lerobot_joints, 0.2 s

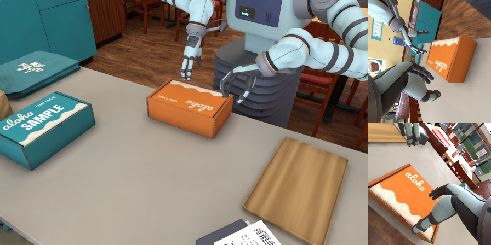R joints 97 44 -83 117 90 -90 112, 445 -19 953, -15 -4 -99, 96 22 -15, 76, tips 12 -5 105, 18 83 105, 4 83 105. L joints 48 63 -30 109 111 -69 -38, 513 181 965, 42 -9 -90, 4 100 -8, 28, tips 13 -19 104, 18 -60 105, 3 -60 106. Torso joints 232. Base. Camera 1104 515 1373, -60 -52 -60, -66 75 1
{"right_j1.pos": 97.0, "right_j2.pos": 44.2, "right_j3.pos": -82.6, "right_j4.pos": 116.7, "right_j5.pos": 89.9, "right_j6.pos": -90.2, "right_j7.pos": 112.0, "right_grip.pos": 95, "right_thumb_x.pos": 12.2, "right_thumb_y.pos": -5.4, "right_thumb_z.pos": 104.7, "right_index_x.pos": 17.9, "right_index_y.pos": 83.4, "right_index_z.pos": 105.3, "right_middle_x.pos": 3.7, "right_middle_y.pos": 83.4, "right_middle_z.pos": 105.1, "left_j1.pos": 47.6, "left_j2.pos": 62.8, "left_j3.pos": -30.5, "left_j4.pos": 108.7, "left_j5.pos": 111.0, "left_j6.pos": -69.2, "left_j7.pos": -38.1, "left_grip.pos": 35, "left_thumb_x.pos": 12.7, "left_thumb_y.pos": -18.9, "left_thumb_z.pos": 104.5, "left_index_x.pos": 17.7, "left_index_y.pos": -59.6, "left_index_z.pos": 105.5, "left_middle_x.pos": 3.3, "left_middle_y.pos": -60.0, "left_middle_z.pos": 105.7, "t1.pos": 232.3, "forward.pos": 0.0, "left.pos": 0.0, "turn_left.pos": 0.0}

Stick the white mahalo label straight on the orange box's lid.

{"right_j1.pos": 96.9, "right_j2.pos": 44.2, "right_j3.pos": -82.6, "right_j4.pos": 116.6, "right_j5.pos": 89.9, "right_j6.pos": -90.1, "right_j7.pos": 111.9, "right_grip.pos": 95, "right_thumb_x.pos": 12.4, "right_thumb_y.pos": -5.5, "right_thumb_z.pos": 104.8, "right_index_x.pos": 18.0, "right_index_y.pos": 83.4, "right_index_z.pos": 105.7, "right_middle_x.pos": 3.2, "right_middle_y.pos": 83.7, "right_middle_z.pos": 105.9, "left_j1.pos": 47.7, "left_j2.pos": 62.6, "left_j3.pos": -30.6, "left_j4.pos": 108.5, "left_j5.pos": 110.9, "left_j6.pos": -69.2, "left_j7.pos": -38.1, "left_grip.pos": 36, "left_thumb_x.pos": 12.9, "left_thumb_y.pos": -18.2, "left_thumb_z.pos": 104.7, "left_index_x.pos": 17.7, "left_index_y.pos": -60.2, "left_index_z.pos": 105.8, "left_middle_x.pos": 3.3, "left_middle_y.pos": -60.2, "left_middle_z.pos": 105.8, "t1.pos": 232.3, "forward.pos": 0.4, "left.pos": 52.1, "turn_left.pos": -6.6}
